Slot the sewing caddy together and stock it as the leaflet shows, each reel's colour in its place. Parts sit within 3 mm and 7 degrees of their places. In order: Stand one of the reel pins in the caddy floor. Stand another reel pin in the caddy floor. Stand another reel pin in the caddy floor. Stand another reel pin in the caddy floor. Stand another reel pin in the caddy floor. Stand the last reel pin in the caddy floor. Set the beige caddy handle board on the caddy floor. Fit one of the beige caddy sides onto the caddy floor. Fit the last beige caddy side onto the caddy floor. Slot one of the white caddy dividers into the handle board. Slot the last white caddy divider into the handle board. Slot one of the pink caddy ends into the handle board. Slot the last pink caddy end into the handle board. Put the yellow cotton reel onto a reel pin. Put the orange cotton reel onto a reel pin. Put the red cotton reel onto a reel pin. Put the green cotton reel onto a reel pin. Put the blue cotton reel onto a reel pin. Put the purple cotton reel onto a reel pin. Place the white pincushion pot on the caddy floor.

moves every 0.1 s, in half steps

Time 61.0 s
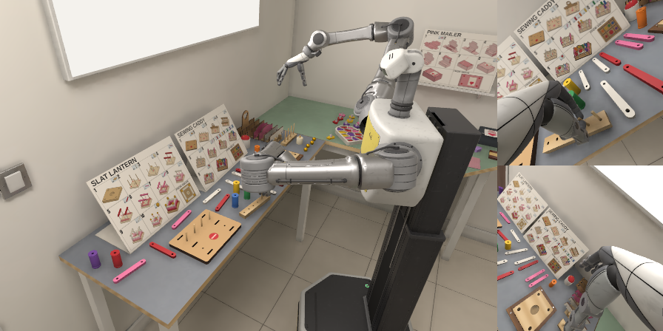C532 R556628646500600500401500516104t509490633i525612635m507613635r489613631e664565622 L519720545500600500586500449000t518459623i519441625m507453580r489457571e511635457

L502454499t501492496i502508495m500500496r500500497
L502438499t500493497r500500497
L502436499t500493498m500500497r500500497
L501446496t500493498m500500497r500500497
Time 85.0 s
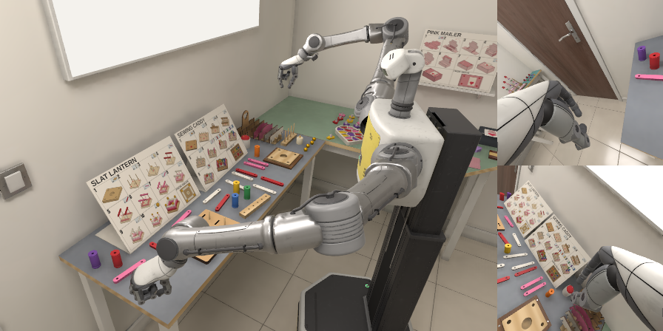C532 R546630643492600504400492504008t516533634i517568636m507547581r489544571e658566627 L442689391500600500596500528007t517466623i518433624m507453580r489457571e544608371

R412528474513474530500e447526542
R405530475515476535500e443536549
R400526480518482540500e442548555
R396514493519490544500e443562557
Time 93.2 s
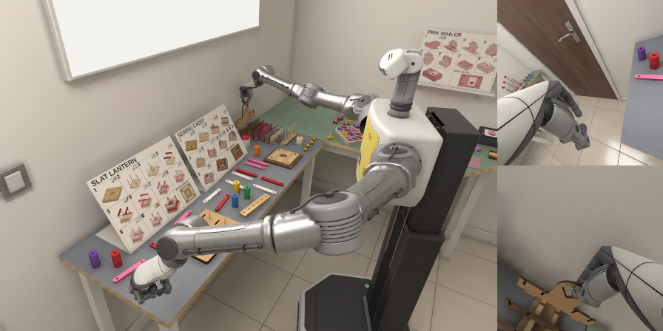C532 R500683724494600504414493551000t517542634i518557635m507549568r489545562e582643644 L442689391500600500596500528007t517466623i518433624m507453580r489457571e544607371

Rr500498504
Rr500497503
hold
Rr500497502
Rr500497502
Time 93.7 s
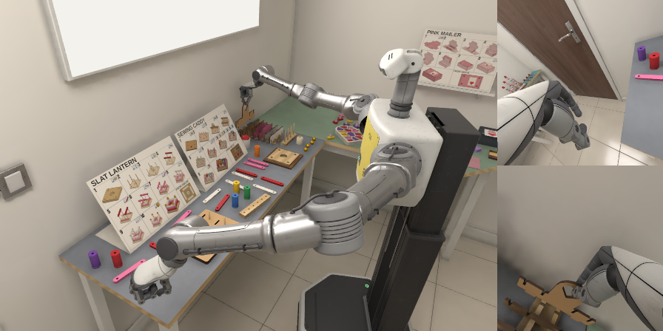C532 R500683724494600504414493551000t517542634i518557635m507549568r489540567e582643644 L442689391500600500596500528007t517466623i518433624m507453580r489457571e544607371

hold
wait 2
R505470489
R506444479
R509430457
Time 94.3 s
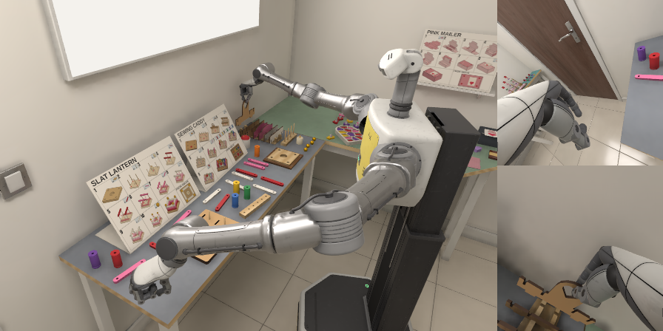C532 R500677722493600504414492551000t517542634i518557635m507549568r489539568e585643646 L442689391500600500596500528007t517466623i518433624m507453580r489457571e544607371

R514428431
R514436415
R513448404e554512514
R510458399
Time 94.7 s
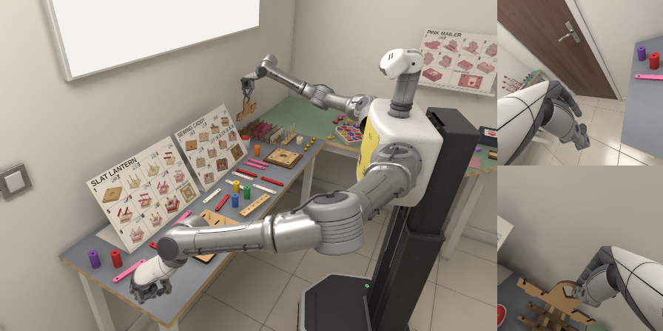C532 R502664705493600505415492551000t517542634i518557635m507549568r489539568e599647650 L442689391500600500596500528007t517466623i518433624m507453580r489457571e544607371

R509464395
R507470394
R508474392498500499500
R506480392
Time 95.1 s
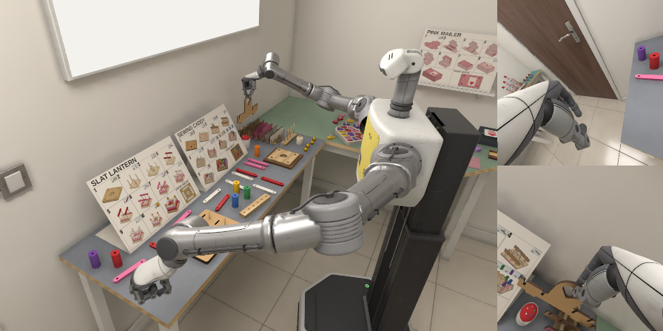C532 R503658682493600505415491551000t517542634i518557635m507549568r489539568e606650651 L442689391500600500596500528007t517466623i518433624m507453580r489457571e544607371

R504482391
R502484391
R500488392
R498490390498500499500
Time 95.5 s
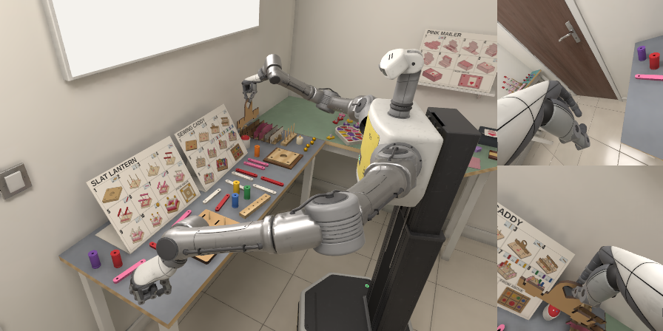C532 R503655659493600505415491552000t517542634i518557635m507549568r489539568e605653650 L442689391500600500596500528007t517466623i518433624m507453580r489457571e544607371

R498492390
R498494390
R496494391
R492496390e448494484
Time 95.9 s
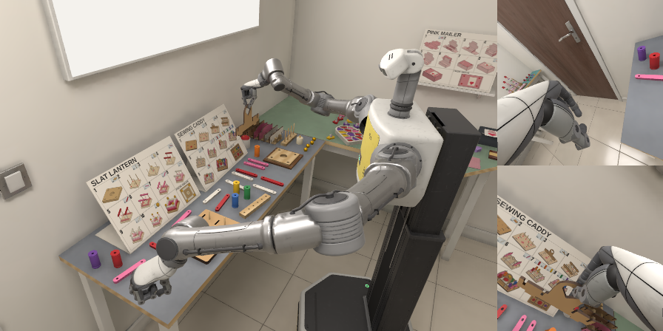C532 R502654635493600505415491552000t517542634i518557635m507549568r489539568e597655647 L442689391500600500596500528007t517466623i518433624m507453580r489457571e544607371

R490498390e456464495
R491498392e459444499
R491500392e453438496
R489502392e447442490
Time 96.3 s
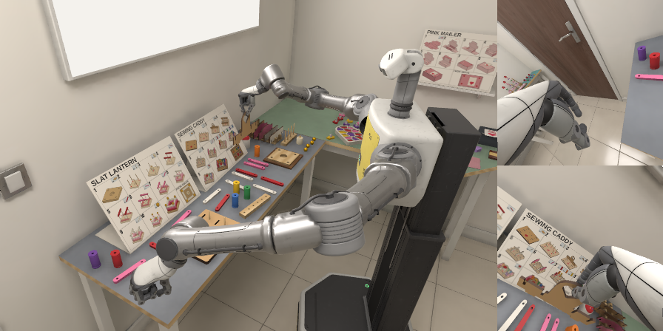C532 R500654612493600505415491552000t517542634i518557635m507549568r489539568e588645647 L442689390500600500596500528007t517466623i518433624m507453580r489457571e544607371

R488504391498500501500e441446482
R485506395e431444471
R485506395e427446464
R485506395e424446457
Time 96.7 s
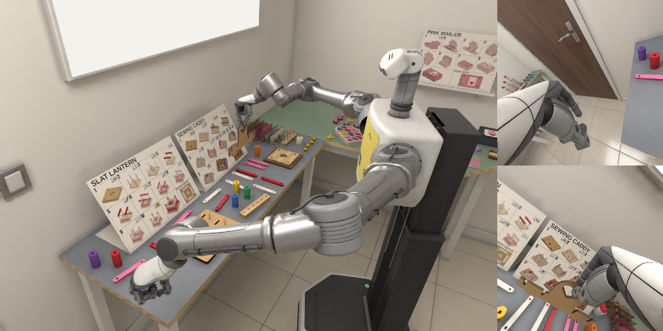C532 R496656588493600505415491552000t517542634i518557635m507549568r489539568e574633641 L442689390500600500596500528007t517466623i518433624m507453580r489457571e544607371

R483508394e421446448
R480510395e423446440 Le495502505
R480512395e426446435
R480514397500500500500e428440427
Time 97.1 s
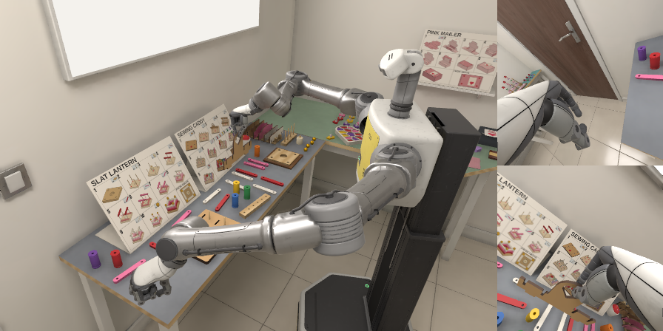C532 R492659565493600505415491552000t517542634i518557635m507549568r489539568e557621629 L442689390500600500596500528007t517466623i518433624m507453580r489457571e544607371

R479514399e432454422
R477516401e434472412
R475516400e440482414
R472520402498500501500e444498408
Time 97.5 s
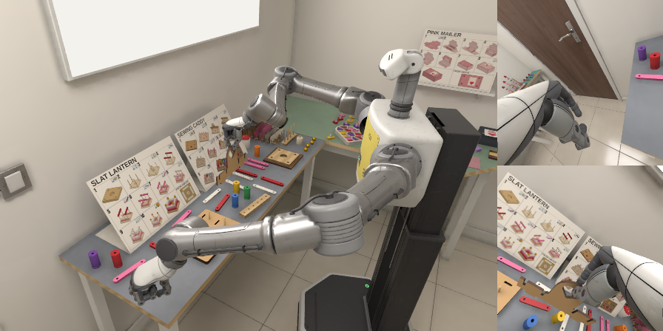C532 R486663543493600506415491552000t517542634i518557635m507549568r489539568e543613611 L442689390500600500596500528007t517466623i518433624m507453580r489457571e544607371

R472522404e448512406
R471526405e455522405
R469528405499500502500e460526402
R467532406e466528402
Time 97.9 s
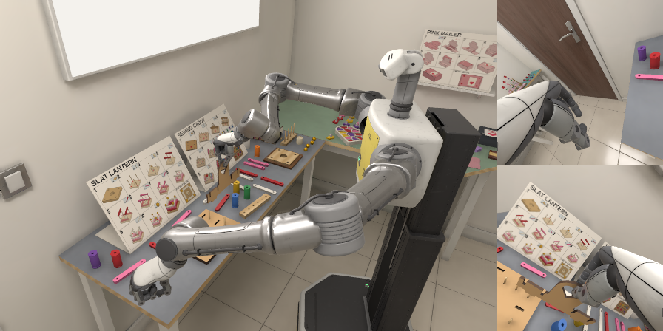C532 R478669521493600506416491553000t517542634i518557635m507549568r489539568e533616590 L442689390500600500596500528007t517466623i518433624m507453580r489457571e544607371

R464536408e473526400
R465542412e480530406
R464546416e484536405
R464554426e491542409
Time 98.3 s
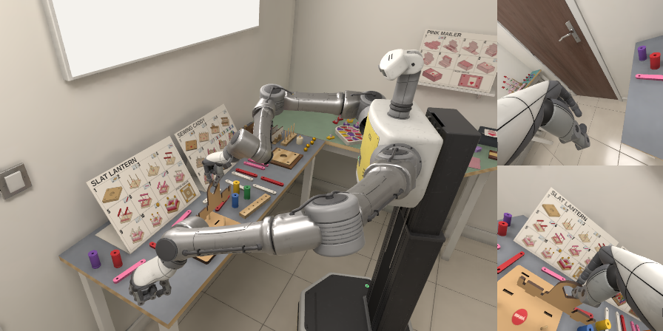C532 R470678501493600506416491553000t517542634i518557635m507549568r489539568e528622569 L442689390499600500596500528007t517466623i518433624m507453580r489457571e544607371

R467564437e497548417
R478560459e501542442 Le491510504
R491552481e504536470
R499530498
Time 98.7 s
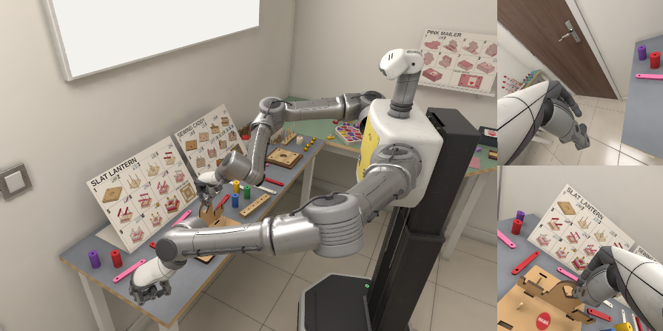C532 R464691491493600506416491553000t517542634i518557635m507549568r489539568e528630556 L442689390500600500596500528007t517466623i518433624m507453580r489457571e544607371

R501506502
R503498503499500502500
hold
R501500502
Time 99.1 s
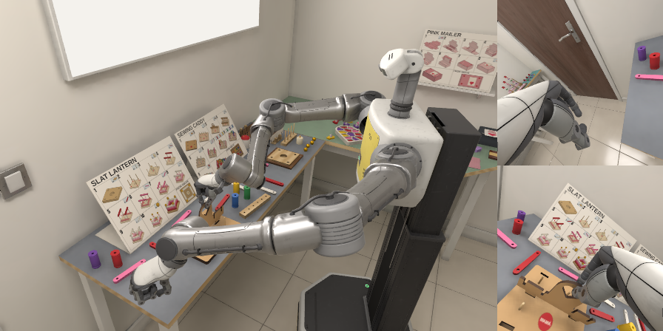C532 R464692491492600506416490553000t517542634i518557635m507549568r489539568e528631556 L442689390500600500596500528007t517466623i518433624m507453580r489457571e544607371

R498510506
R498520508
R500524506
R503520503
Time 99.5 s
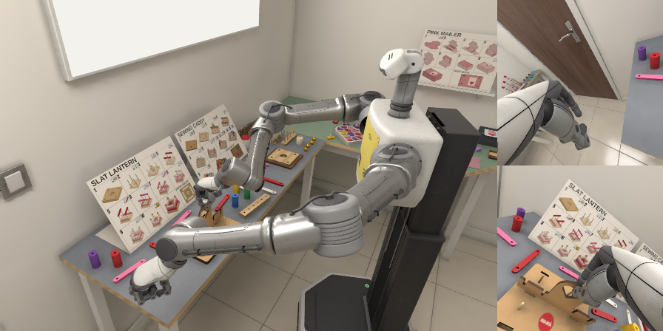C532 R463696492492600506416490553000t517542634i518557635m507549568r489539568e528633556 L442689390500600500596500528007t517466623i518433624m507453580r489457571e544607371

R504512501
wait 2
Rt505524490i505475488r500498502
Rt502508498i502491497r500499501
Rt500499500i500501500r500501499
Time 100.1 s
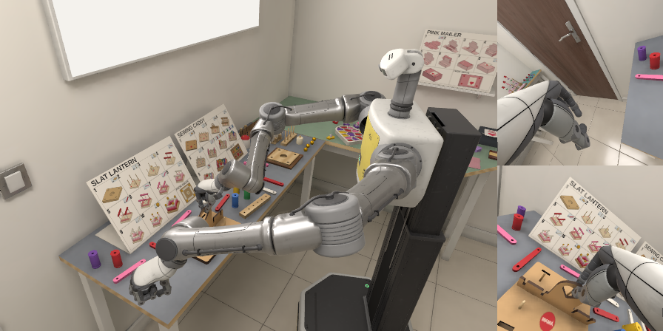C532 R463698492492600506416490553000t517541634i518557636m507549568r489537570e528634556 L442689390500600500596500528007t517466623i518433624m507453580r489457571e544607371

hold
hold
Rt500500499i500500499
Rt500498499i500502499
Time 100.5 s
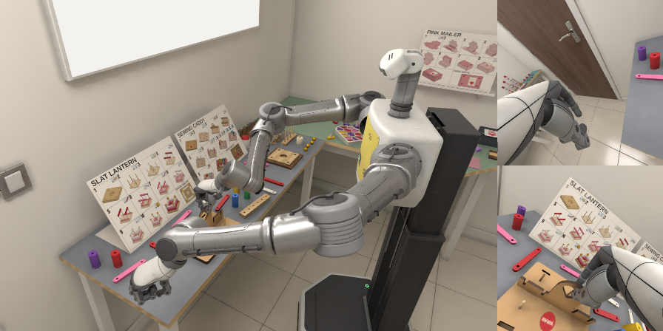C532 R463698492492600506416490553000t517539634i518559635m507549568r489539568e528634556 L442689390500600500596500528007t517466623i518433624m507453580r489457571e544607371

Rt499494500i499508500m500499503r500501501
Rt499493501i499509500m500499505r500503502
Rt499497500i499505500m500499508r500503503
hold
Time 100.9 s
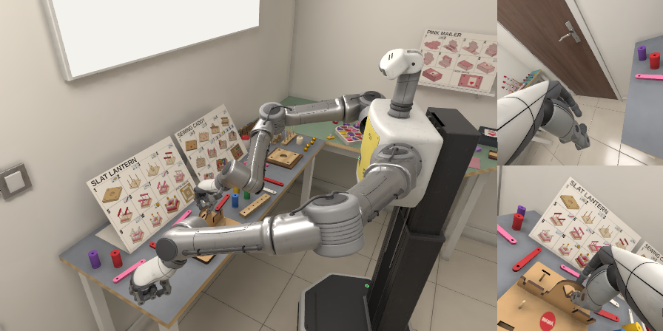C532 R463698492492600506416490553008t516533634i517567635m507547575r489542570e528634556 L442689390500600500596500528007t517466623i518433624m507453580r489457571e544607371

Rt500501500m500501504r500501501
Rm500500502r500501501
Rm499500502
Rm499500502
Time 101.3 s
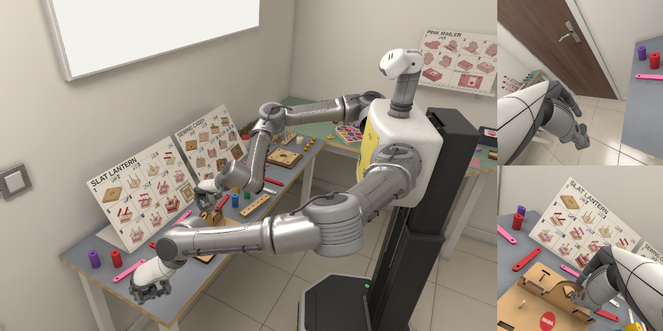C532 R463698492492600506416490553007t516534634i517567635m507547578r489543572e528634556 L442689390500600500596500528007t517466623i518433624m507453580r489457571e544607371

Rm500500502
Rm500500502
R503498505
R502498507
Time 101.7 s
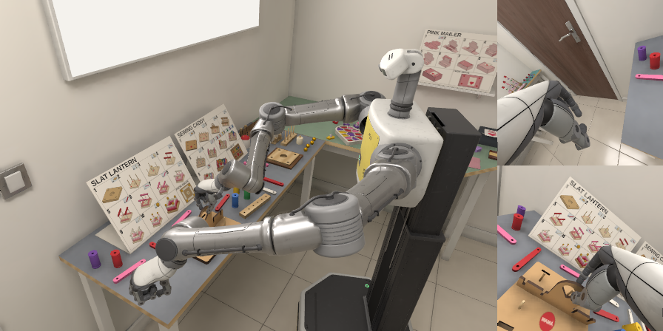C532 R463698492492600506416490553007t516534634i517567635m507547580r489543572e528634556 L442689390500600500596500528007t517466623i518433624m507453580r489457571e544607371

hold
hold
hold
hold
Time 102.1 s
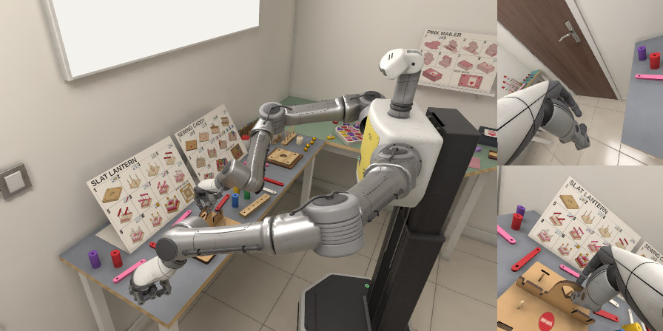C532 R463698492492600506416490553007t516534634i517567635m507547580r489543572e528634556 L442689390500600500596500528007t517466623i518433624m507453580r489457571e544607371

hold
hold
R501476502i500501500
R502454507i500501500
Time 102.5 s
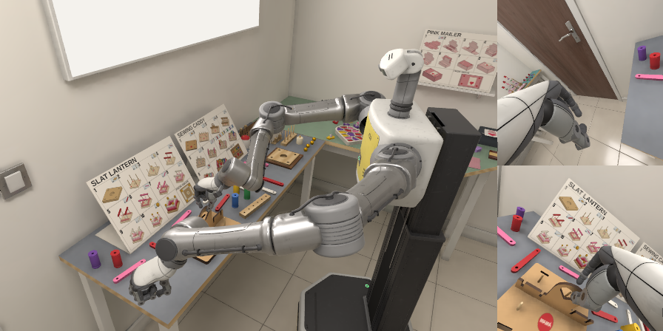C532 R463695492492600506416490553007t516534634i517568635m507547580r489543572e528634556 L442689390500600500596500528007t517466623i518433624m507453580r489457571e544607371

R508452525t501506499i501495499m500500499r500500499e496472522
R512464549t500501500i499500500m500500501e497472543
R515472576t500501500i499500500m500500501
R520478596499498498500t501508498i501493498m500500498r500501498
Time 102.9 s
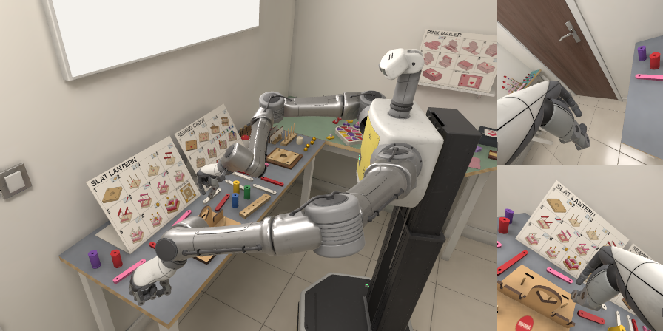C532 R465688502491599506416490553004t516536634i517566635m507547580r489543571e528628568 L442689390500600500596500528007t517466623i518433624m507453580r489457571e544607371

R521484607t500499501i500501501m500500499r500500501
R521488609t499500500i500501500r500500501e518486596
R523492608t499495501i499503501m500500502e525486594
R523492608m500500501e531488593
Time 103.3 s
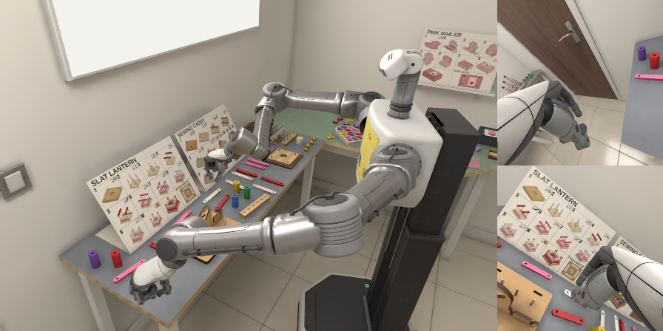C532 R470685528492600505415491552004t516537634i517565635m507547580r489543571e533625591 L442689390500600500596500528007t517466623i518433624m507453580r489457571e545607371

R521492609499500498500
R523496609
R521496609
R521498609501500498500e551488580 Le495504505
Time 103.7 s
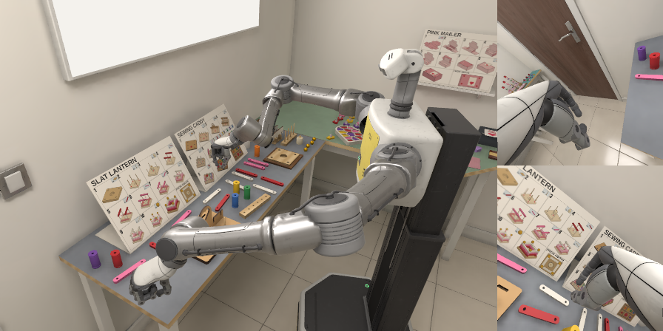C532 R475685551493600504415492552005t516535634i517566635m507547580r489543571e543624611 L442689390500600500596500528007t517466623i518433624m507453580r489457571e544607371

R521498607e554482576
R523498608
R523498608499500498500
R521500609
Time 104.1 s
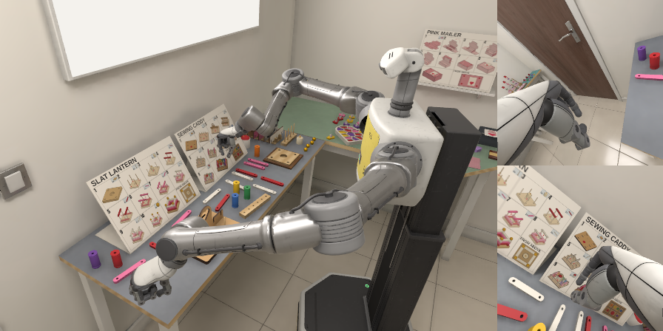C532 R479684574494600503415493552005t516535634i517566635m507547580r489543571e557621628 L442689390500600500596500528007t517466623i518433624m507453580r489457571e544606371

R521500609e568488557
R523502608e567484551
R521500607499500498500
R521500607
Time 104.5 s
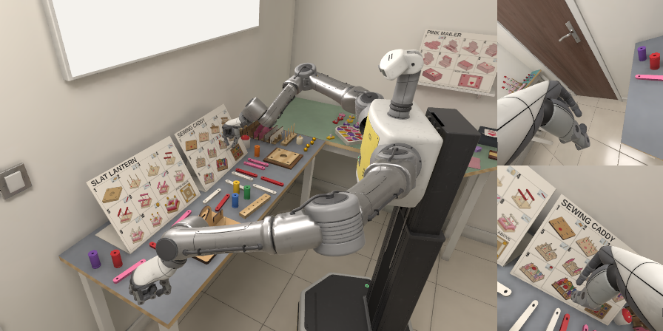C532 R483685595495600503414494552005t516535634i517566635m507547580r489543571e573618641 L442689390500600500596500528007t517466623i518433624m507453580r489457571e544607371

R523504608
R521504607e562486531
R521504607
R521504607
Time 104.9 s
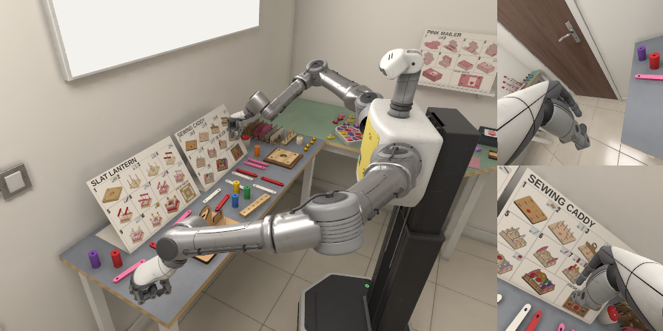C532 R487686618496600503414495552005t516535634i517566635m507547580r489543571e588615648 L442689391500600500596500528007t517466623i518433624m507453580r489457571e544607371

R523506608499500498500
R523506608
R521504607
R521506607e535492509 L502498501
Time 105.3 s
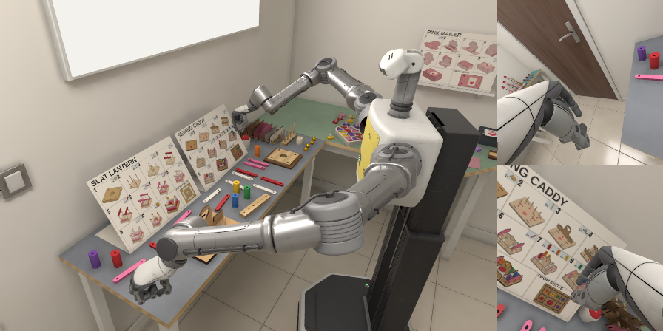C532 R493688644497600502414497551005t516535634i517566635m507547580r489543571e599613652 L442689391500600500596500528007t517466623i518433624m507453580r489457571e544607371

R522508605e526488505
R522508605500500500500
R520510605
R522510605
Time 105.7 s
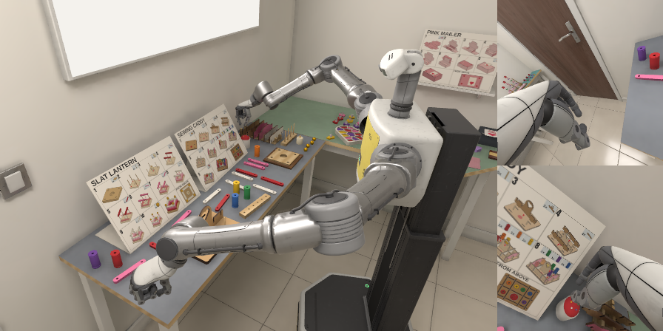C532 R497690667498600501414497551005t516535634i517566635m507547580r489543571e605611653 L442689391500600500596500528007t517466623i518433624m507453580r489457571e544607371

R522512605500502500500
R522512605
R520514603501500498500
R520518603
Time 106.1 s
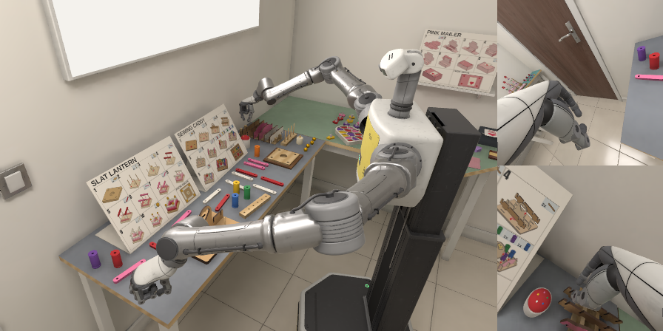C532 R501693688498600500414498552005t516535634i517566635m507547580r489543571e605613653 L442689391500600500596500528007t517466623i518433624m507453580r489457571e544607371

R520520603
R521522601500500500500e461528492
R520530596e445542489
R518536590
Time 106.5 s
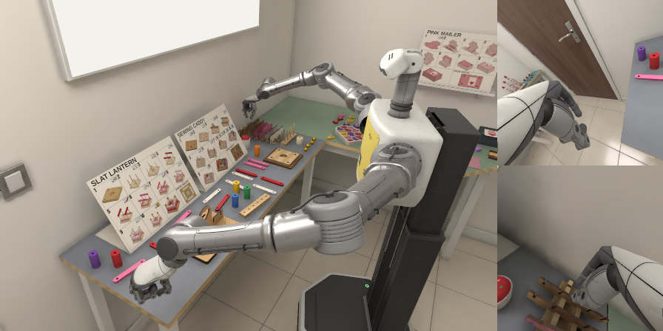C532 R506700712499600499414499551005t516535634i517566635m507547580r489543571e598619652 L442689391500600500596500528007t517466623i518433624m507453580r489457571e544607371

R514540566
R511540538501500498500
R507524514
R504508501
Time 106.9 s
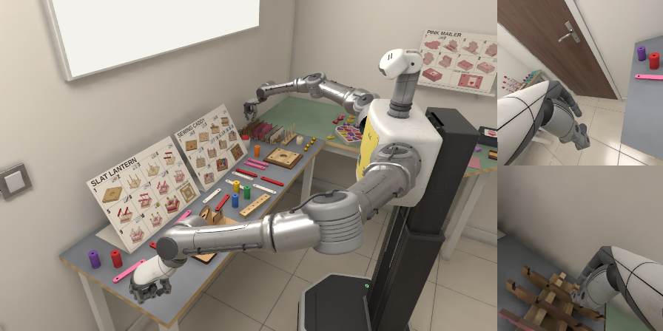C532 R507707720499600499414500551005t516535634i517566635m507547580r489543571e590630649 L442689391500600500596500528007t517466623i518433624m507453580r489457571e544607371

hold
hold
hold
hold
R501498496
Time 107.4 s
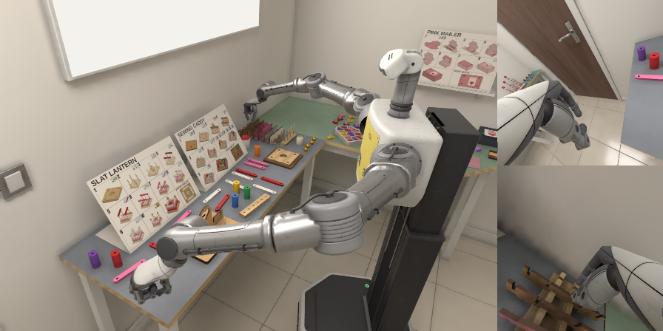C532 R507707720499600500414500551005t516535634i517566635m507547580r489543571e589630649 L442689391500600500596500528007t517466623i518433624m507453580r489457571e544607371

R500498492
hold
hold
hold
